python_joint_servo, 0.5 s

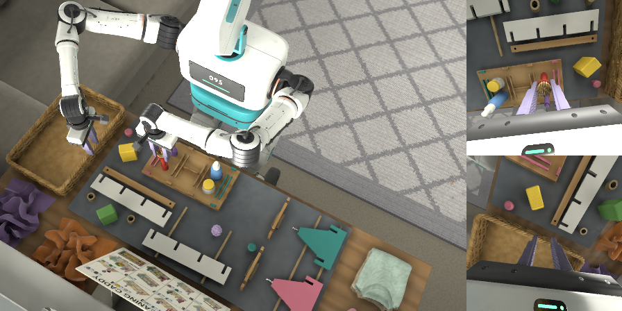R joints 121 56 -125 101 -75 79 112, 460 -319 128, 0 0 -100, 96 29 0, 34. L joints 106 -2 -99 90 -74 81 -89, 370 -89 133, 0 0 -100, 3 -100 0, 32. Torso joints 289. Base. Camera 904 443 1583, -40 -20 -89, -49 87 3
right.servo_j([2.112, 0.970, -2.182, 1.766, -1.309, 1.373, 1.951])
right.gripper.move(0.034)
left.servo_j([1.842, -0.041, -1.724, 1.563, -1.293, 1.411, -1.546])
left.gripper.move(0.032)
torso.move(0.289)
base.move(0.000, 0.000, 0.000)

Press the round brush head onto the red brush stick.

right.servo_j([2.109, 0.968, -2.182, 1.760, -1.307, 1.373, 1.948])
left.servo_j([1.817, -0.045, -1.747, 1.565, -1.317, 1.389, -1.541])
left.gripper.move(0.020)
